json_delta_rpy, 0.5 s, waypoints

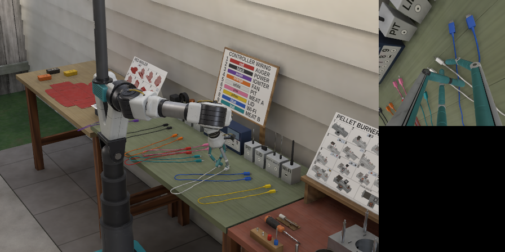R 489 -224 47, 40 14 -91, -85 -30 -42, 47, tips 0 54 154, 16 9 199, -16 9 199. Base. Camera -908 -2318 1330, 46 80 -40, 87 -50 0

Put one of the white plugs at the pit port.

{"arm": {"position": {"x": 14.0, "y": 8.5, "z": -8.3}, "rotation": {"roll": -0.3, "pitch": 0.2, "yaw": -0.6}, "grip": 0.26, "thumb": {"thumb_x": 0.0, "thumb_y": -0.3, "thumb_z": 0.1}, "index": {"index_x": 0.3, "index_y": 0.4, "index_z": 0.5}, "middle": {"middle_x": -0.3, "middle_y": 0.4, "middle_z": 0.5}}, "base": {"forward": 0.1, "left": 0.0, "turn_left": 0.0}}
